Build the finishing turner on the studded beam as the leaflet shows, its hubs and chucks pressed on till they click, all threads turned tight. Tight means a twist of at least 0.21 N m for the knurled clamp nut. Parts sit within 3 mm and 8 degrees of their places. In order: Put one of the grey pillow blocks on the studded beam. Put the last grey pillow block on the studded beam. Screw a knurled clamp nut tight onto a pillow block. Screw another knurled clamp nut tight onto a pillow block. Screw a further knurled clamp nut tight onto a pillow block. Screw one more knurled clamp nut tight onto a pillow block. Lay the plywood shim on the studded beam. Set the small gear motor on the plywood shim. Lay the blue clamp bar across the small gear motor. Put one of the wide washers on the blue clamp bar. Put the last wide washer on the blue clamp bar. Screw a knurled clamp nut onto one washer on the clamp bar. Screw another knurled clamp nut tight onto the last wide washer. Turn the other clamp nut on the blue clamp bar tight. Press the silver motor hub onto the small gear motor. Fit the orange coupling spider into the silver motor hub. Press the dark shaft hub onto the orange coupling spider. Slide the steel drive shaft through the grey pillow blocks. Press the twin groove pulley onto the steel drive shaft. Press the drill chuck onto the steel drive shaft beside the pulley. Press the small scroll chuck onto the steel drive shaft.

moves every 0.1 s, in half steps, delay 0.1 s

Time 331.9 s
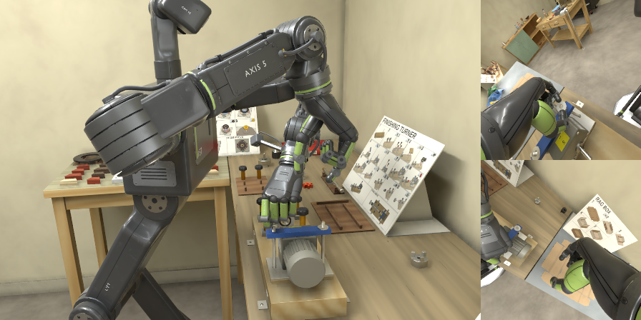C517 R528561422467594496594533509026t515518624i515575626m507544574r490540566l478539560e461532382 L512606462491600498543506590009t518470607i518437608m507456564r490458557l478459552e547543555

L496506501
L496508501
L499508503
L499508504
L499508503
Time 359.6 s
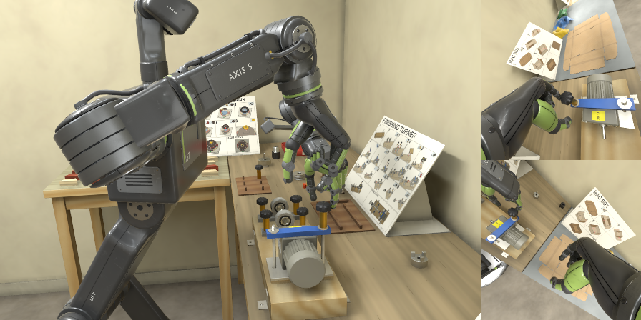C517 R523562412467594496594533510026t515518624i515575626m507544574r490540566l478539560e455532371 L540595469499600500443499582028t515481624i514421626m506456574r490460566l478461559e535523561

Li500503500
Li500506500
hold
Li500505499
hold
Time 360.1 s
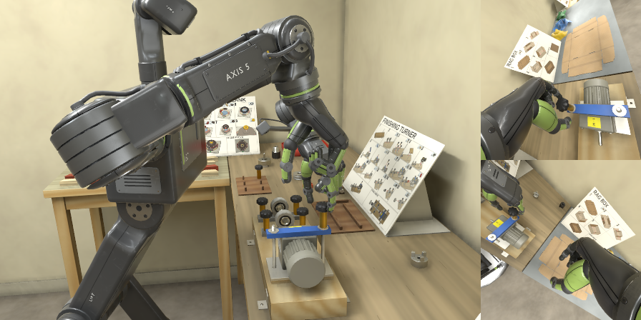C517 R522561412467594496594533510026t515518624i515575626m507544574r490540566l478539560e455532371 L538595466499600500444500583028t515482624i515421626m506456574r490460566l478461559e535523559

L496494501i500505499
L497488503i500505500
L497476505
L497462505i501506500
L497460503
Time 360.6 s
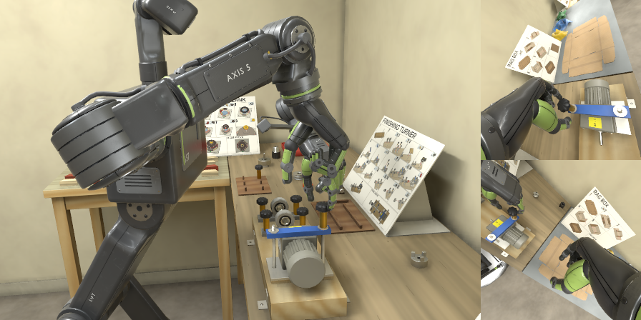C517 R522561411467594496594533510026t515518624i515575626m507544574r490540566l478539560e455532371 L538592466499600500444499583026t515482624i515424625m506456574r490460566l478461559e534521560

L499470503i500501500
L500480500i500498500
hold
L499498503i500498500
hold
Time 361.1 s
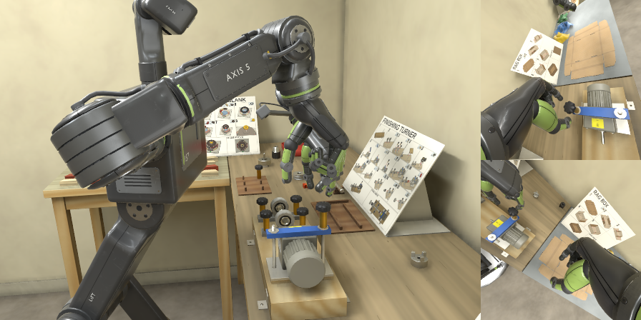C517 R522561411467594496594533510026t515518624i515575626m507544574r490540566l478539560e455532371 L538586466499600500444499583025t515482624i516426625m506456574r490460566l478461559e533519560

hold
L502494514t500502500i500498500
L507490529e494492527
L513486555
L520488576
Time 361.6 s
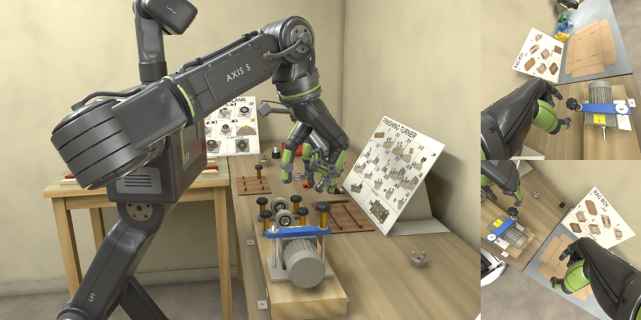C517 R522561411467594496594533510026t515518624i515575626m507544574r490540566l478539560e455532371 L539585470499600500444500583028t515483624i516423625m506456574r490460566l478461559e533519563

L524494589
L524498595
L524502597e470518591
L526504595e466520584
L526506595e462528585
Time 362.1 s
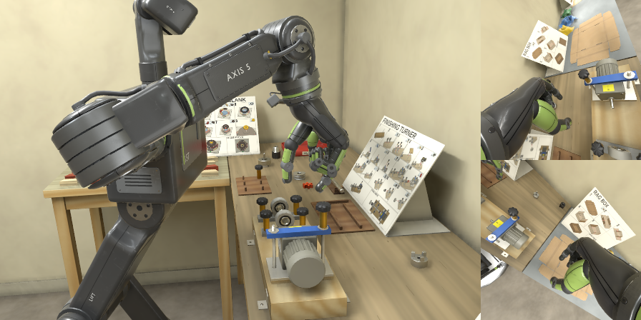C517 R522561412467594496594533510026t515518624i515575626m507544574r490540566l478539560e455532371 L546585494499600499444500583029t515483624i516423625m506456574r490460566l478461559e527522588

L526512597e458534580
L526516597502498499500e456536575
L526520595e455540569
L525524593e452538561
L524528591e454540552
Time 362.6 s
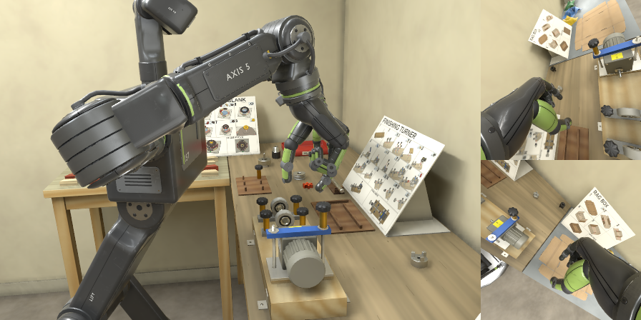C517 R522561412467594496594533510026t515518624i515575626m507544574r490540566l478539560e455533371 L555590523500600499443500582029t515483624i516423625m506456574r490460566l478461559e512534613

L523534587e456538545
L523542585e458536538
L520552578e463534530
L517558568e473530521
L514564552
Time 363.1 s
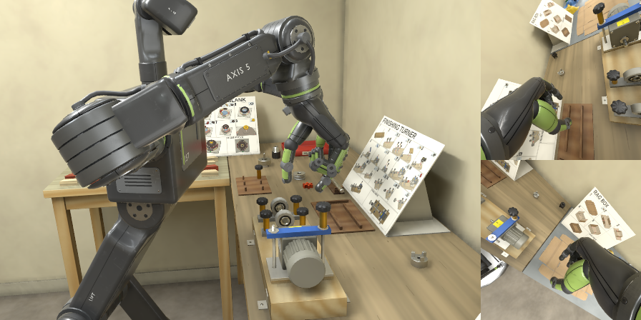C517 R522561412467594496594533510026t515518624i515575626m507544574r490540566l478539560e455533371 L560601543499600499443500582029t515483624i516423625m506456574r490460566l478461559e503542622

L509566537
L505554522
L501534510
L499516503
hold
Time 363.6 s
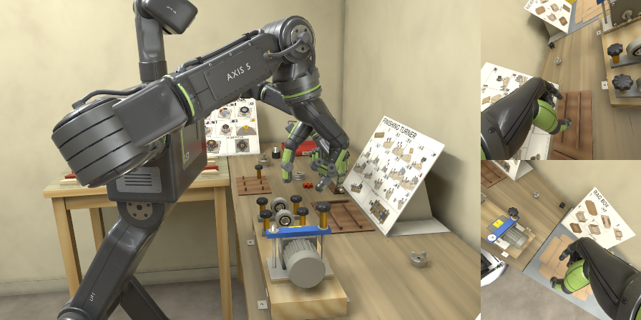C517 R522561412467594496594533510026t515518624i515575626m507544574r490540566l478539560e455532371 L563616550500600499443500582029t515483624i516423625m506456574r490460566l478461559e501548624

hold
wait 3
L499498498
hold
L497498499
hold
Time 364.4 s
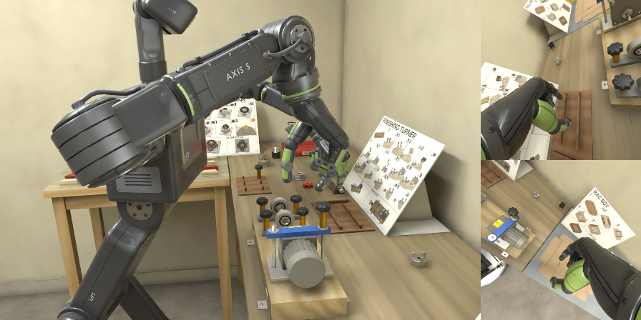C517 R522561412467594496594533510026t515518624i515575626m507544574r490540566l478539560e455532371 L563616550500600499443500582029t515483624i516423625m506456574r490460566l478461559e501548623

hold
B500500501
B499505508
B497514520
B495524535
B493534548
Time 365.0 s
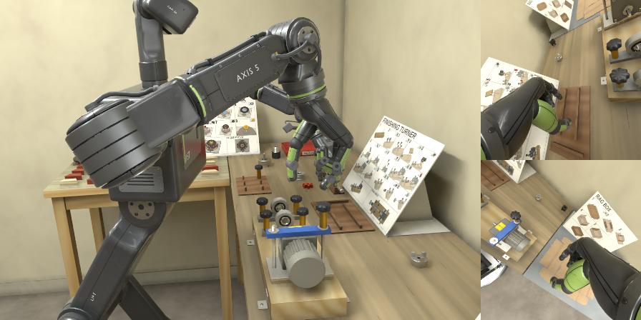C517 R526562417467594496593533514026t515518624i515575626m507544574r490540566l478539560e458532374 L561615557500600500440500580029t515483624i516423625m506456574r490460566l478461559e498548628

B491541558
B489545565
L497496499 B488548571
B487549572
B488548570
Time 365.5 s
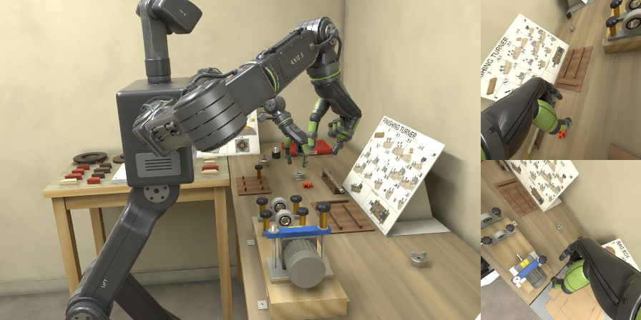C517 R541561466469594487587533536026t515518624i515575626m507544574r490540566l478539560e484532404 L542616610500600499423500563029t515483624i516423625m506456574r490460566l478461559e465548660

B489545566
B490539558
B492531546
B495523534
B498514520
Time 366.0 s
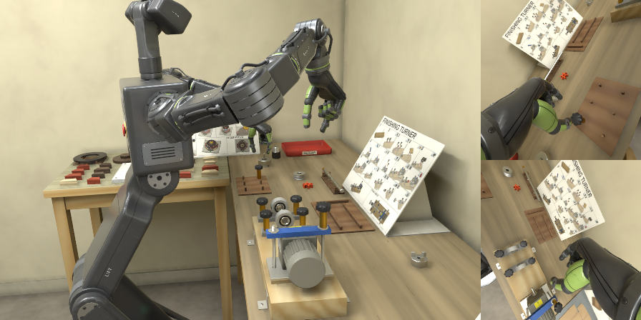C517 R543561511473594480577533554026t515518624i515575626m507544574r490540566l478539560e503532440 L513616652500600499411501545029t515483624i516423625m506456574r490460566l478461559e426548685

hold
hold
hold
hold
hold
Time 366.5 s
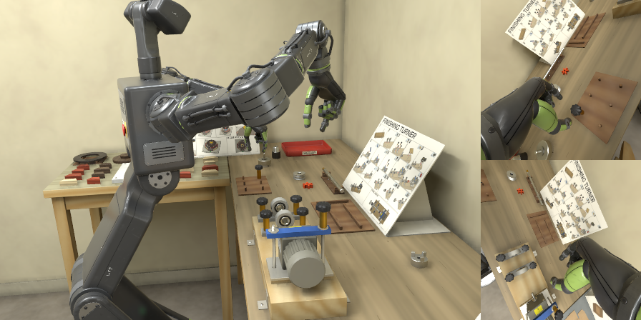C517 R544562514473594480576533556026t515518624i515575626m507544574r490540566l478539560e506532446 L511615654500600500410500543029t515483624i516423625m506456574r490460566l478461559e420547688

hold
hold
hold
hold
hold
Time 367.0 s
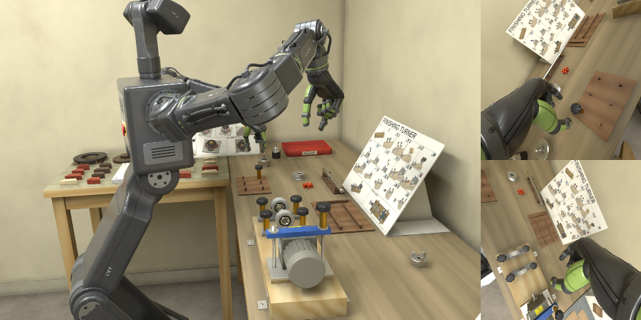C517 R544561515473594480576533556026t515518624i515575626m507544574r490540566l478539560e506532446 L510615655500600499410500543029t515483624i516423625m506456574r490460566l478461559e420548688

L501502496500502500500
L504510492
L506520492
L504532492
L504538492
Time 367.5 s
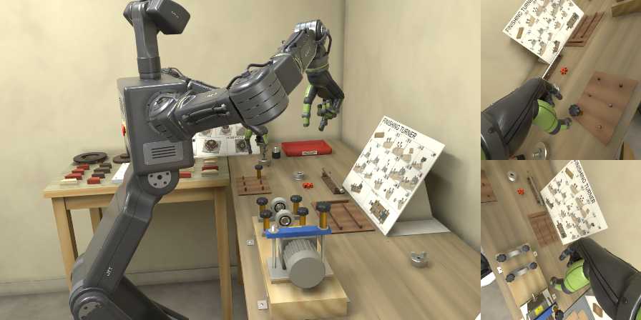C517 R544561515473594480576533556026t515518624i515575626m507544574r490540566l478539560e506532446 L512619653500600499410500544029t515483624i516423625m506456574r490460566l478461559e422548688

L503530495
L499518498
L497508499
hold
hold
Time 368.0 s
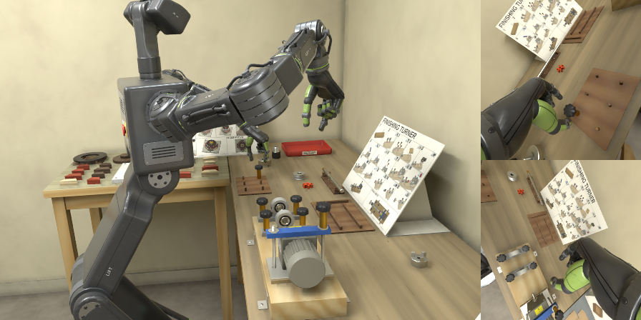C517 R544561515473594480576533556026t515518624i515575626m507544574r490540566l478539560e506532446 L512625653500600499410500544029t515483624i516423625m506456574r490460566l478461559e425550688

hold
L499502498
L499508498
L498516501
L498522501
L497522499
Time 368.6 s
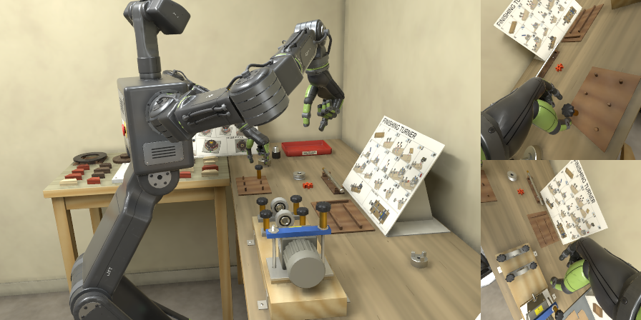C517 R544561515473594480576533556026t515518624i515575626m507544574r490540566l478539560e506532446 L512629652500600499410500544029t515483624i516423625m506456574r490460566l478461559e427551687

L498520501
L498514501
L497508499
hold
hold
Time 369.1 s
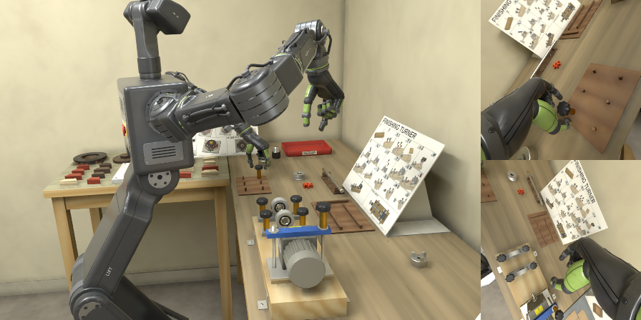C517 R544561515473594480576533556026t515518624i515575626m507544574r490540566l478539560e506532446 L512633653500600499410500544029t515483624i516423625m506456574r490460566l478461559e428552687

Lt500494500i499506500
Lt500488500i500512500
Lt500488500i500512500
Lt500489500i500511500
Lt500499499i500503499r500500499
Lt500495498i501507497m500500497r500500497l501500498
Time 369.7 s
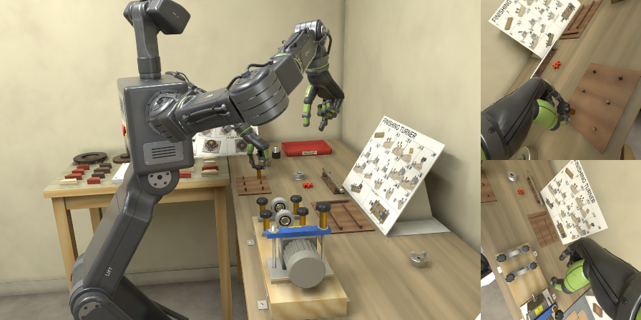C517 R544561515473594480576533556026t515518624i515575626m507544574r490540566l478539560e506532446 L512633652500600499410500544014t515474625i515433626m506456574r490460566l478461559e428552687

Lt501492497i502509496
L497492499i501508498m500500497r500500497l501499497
L497482499t501489498i501509499m500500497r500500497
L499470498i501509498m500500497r500500497l501500498
L499458498t501490498m500500497r500500497l500500498e492484500
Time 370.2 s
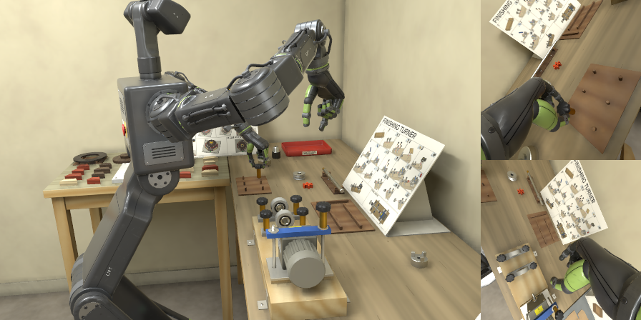C517 R544561515473594480576533556026t515518624i515575626m507544574r490540566l478539560e506532446 L512631653500600499410500544014t515474624i515434625m506456570r490460562l479460556e427551687

L499440496e485480500
L500426494m500500497r500499497l500500498e485482500
L501420483e487480500
L505410475m500500497r500499498l500499498e497476499
L506412465e506476498
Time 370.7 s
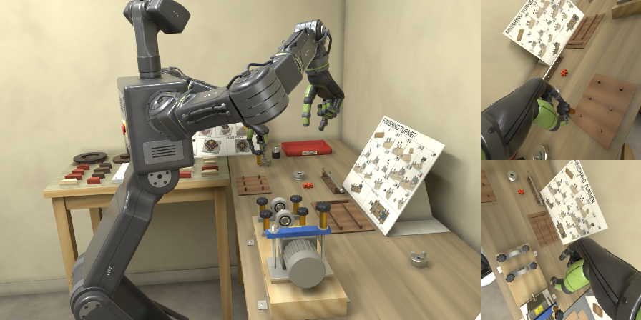C517 R544561515473594480576533556026t515518624i515575626m507544574r490540566l478539560e506532446 L513615651500600499410501544014t515474624i515434625m506456566r490459558l479460553e423547687

L509414455500498500500e516472497
L512422444m500499498r500499499l500499499e529464493
L514430437
L513436429
L515440422r499499499
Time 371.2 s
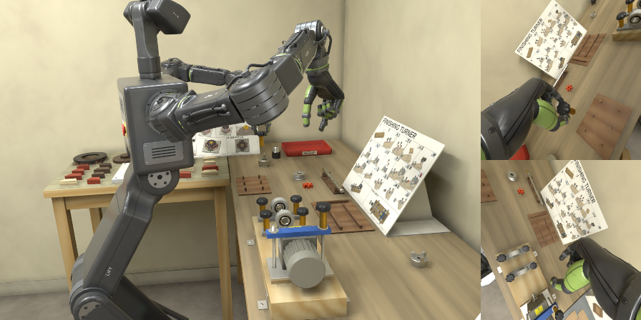C517 R544562515473594480576533556026t515518624i515575626m507544574r490540566l478539560e506532446 L515593638500600500410500543014t515474624i515434625m506455563r490458557l478458551e429538686

L518450417
L519456414e562454472
L519460412e564452465
L518464410e565454461
L518472410e566458456
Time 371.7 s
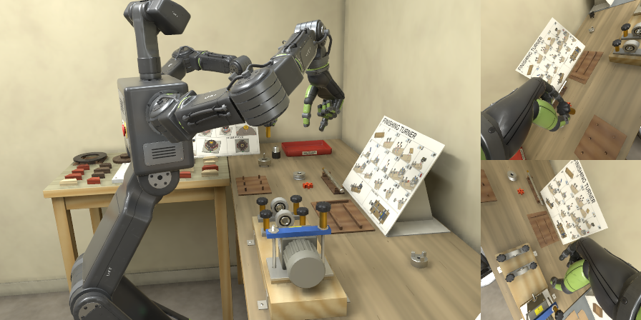C517 R544561515473594480576533556026t515518624i515575626m507544574r490540566l478539560e506532446 L521580615499600500410499543014t515474624i515434625m506455562r489457556l478458551e445527679

L518478410e566464450
L519480412e565468446
L519484412e561470441
L519488412e560474437
L517494413e557480434
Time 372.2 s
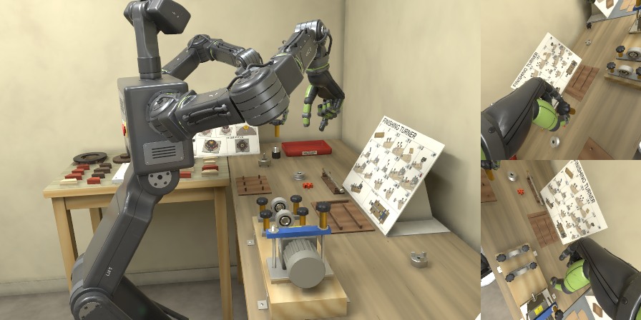C517 R544562514473594480576533556026t515518624i515575626m507544574r490540566l478539560e506532446 L527574588499600500410499543014t515474624i515434625m506455562r489457556l478458551e466515661

L516498417497500499500e551484436
L515504426
L509506449
L504506472
L501502489
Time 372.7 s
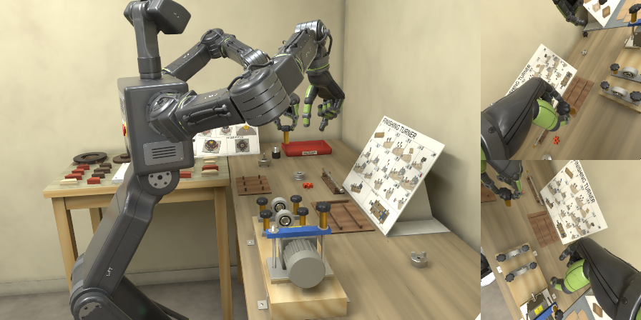C517 R544561514473594480576533556026t515518624i515575626m507544574r490540566l478539560e506532446 L531575569499600500410499543014t515474624i515434625m506455562r489457556l478458551e476513648

L497500499
hold
hold
hold
hold
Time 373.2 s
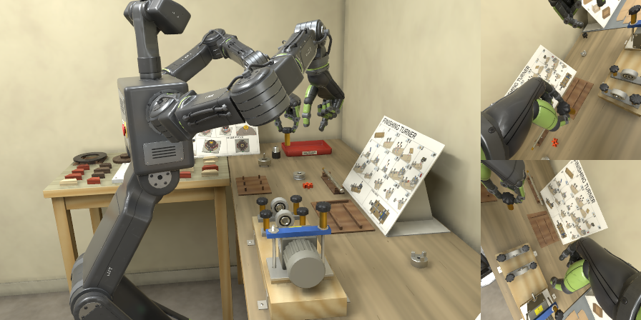C517 R544561514473594480576533556026t515518624i515575626m507544574r490540566l478539560e506532446 L532576568499600499410500543014t515474624i515434625m506455562r489457556l478458551e477513647

L497498503
hold
L495498504
L497498503
hold
hold
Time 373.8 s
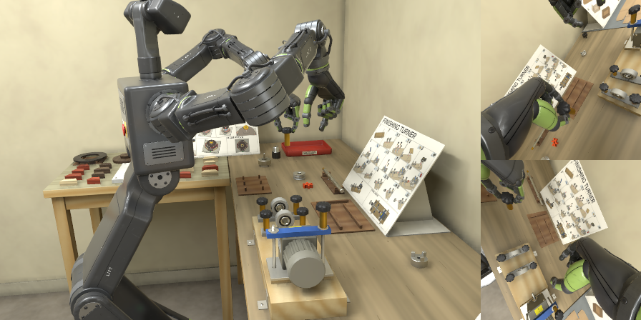C517 R544561514473594480576533556026t515518624i515575626m507544574r490540566l478539560e506532446 L531576568499600499410500543014t515474624i515434625m506455562r489457556l478458551e477513647

B499498497
B497491487
B494482472
L495496491502500499500 B490472458
B486464447
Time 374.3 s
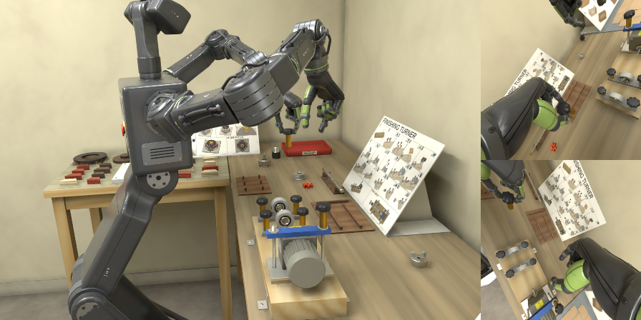C517 R542561507473594481578534552026t515518624i515575626m507544574r490540566l478539560e501532439 L532576561499600499412500547014t515474624i515434625m506455562r489457556l478458551e481513641

B484459438
B482455431
B481453428
L498498507 B481453428
B481455431
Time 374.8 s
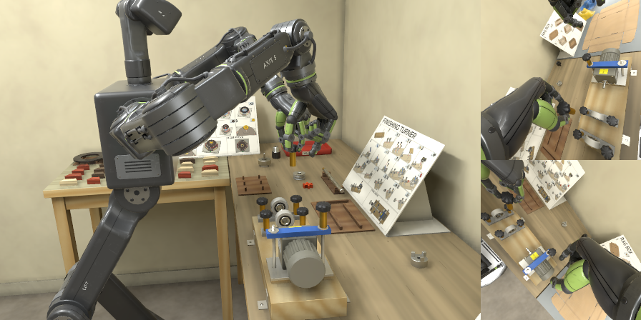C517 R525562455469594489589533532026t515518624i515575626m507544574r490540566l478539560e469532400 L528576510499600500425500567014t515474624i515434625m506455562r489457556l478458551e498512601

B483459437
B486465446
B489473457
B493481471
B497490485
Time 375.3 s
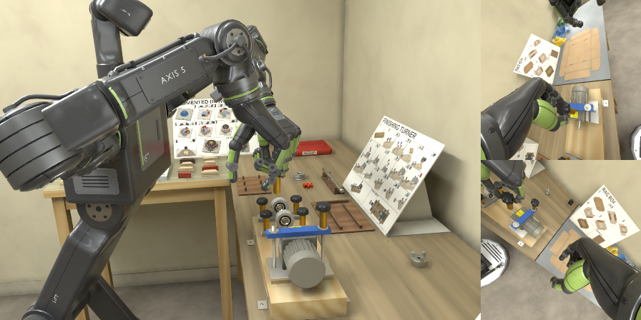C517 R498562413467594496594533512026t515518624i515575626m507544574r490540566l478539560e432532373 L513576466500600500442499581014t515474624i515434625m506455562r489457556l478458551e504513563

hold
Lt502490498i501509498
hold
hold
hold
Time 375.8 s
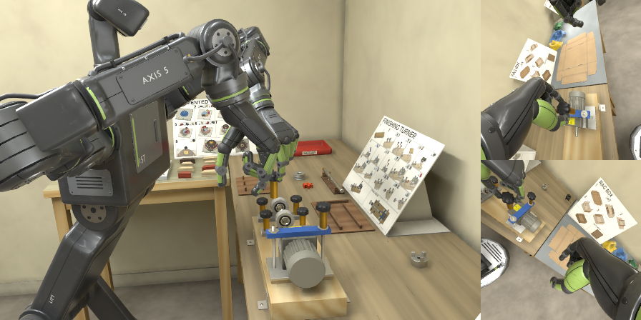C517 R496561411467594496594534509026t515518624i515575626m507544574r490540566l478539560e428532370 L512576463499600500444500583014t515474624i515434625m506455562r489457556l478458551e505513559

hold
hold
hold
hold
hold
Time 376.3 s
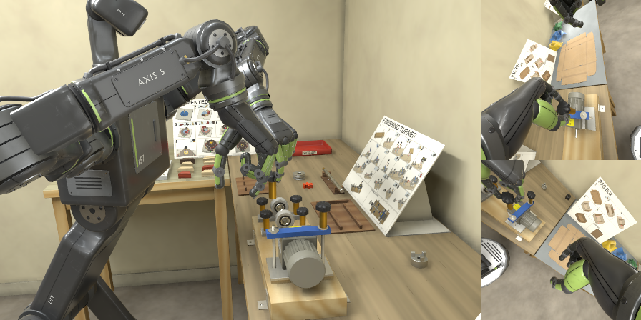C517 R495561410467594496594533509026t515518624i515575626m507544574r490540566l478539560e427532370 L512576462499600500444500583014t516474624i515433625m506455562r489457556l478458551e505513558

hold
L496500501
L498510501
L499520503502500499500
L499534503
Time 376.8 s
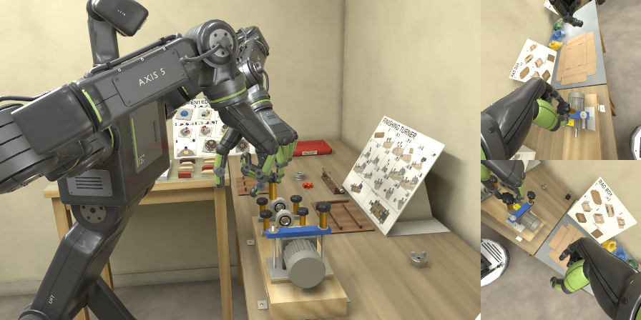C517 R495561410467594497594533509026t515518624i515575626m507544574r490540566l478539560e427532370 L511578462499600500444499583014t516474624i515433625m506455562r489457556l478458551e505514557

L499544503
L498546501
L499542503e508516487
L497528503
L497514503
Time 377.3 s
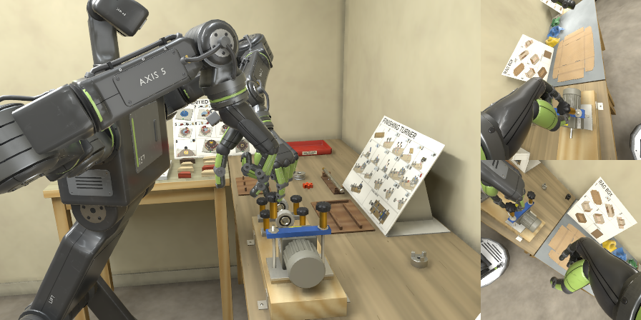C517 R495561410467594496594533509026t515518624i515575626m507544574r490540566l478539560e427532370 L512589462500600501444499583014t516474624i515433625m506455562r489457556l478458551e508518555

L499506503
hold
hold
L499496503502500499500
Lt500490498
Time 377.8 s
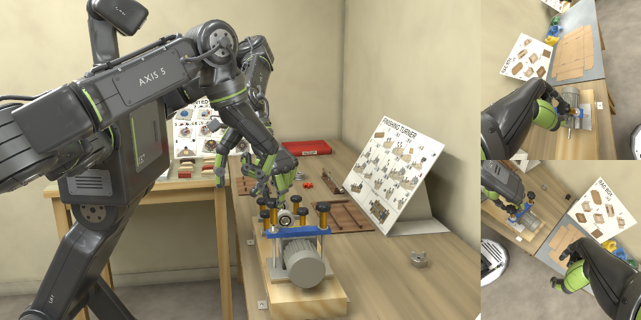C517 R495561410467594496594533509026t515518624i515575626m507544574r490540566l478539560e427532370 L512591462500600501444499583014t516474624i515433625m506455562r489457556l478458551e508519555

hold
L497498503
L497502503
L499506503
L498508501
